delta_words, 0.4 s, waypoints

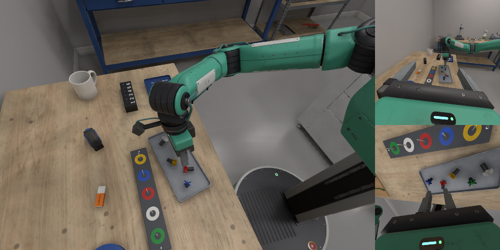R 16 515 240, 18 95 -24, -35 29 89, 31. L 117 302 -86, -49 10 87, 87 16 47, 110. Camera 625, 5 82 57, 100 -6 0

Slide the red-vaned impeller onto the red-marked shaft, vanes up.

R right 9 down 36 near 5 tipaway 20 cw 9 tipright 9 L right 0 tipaway 0
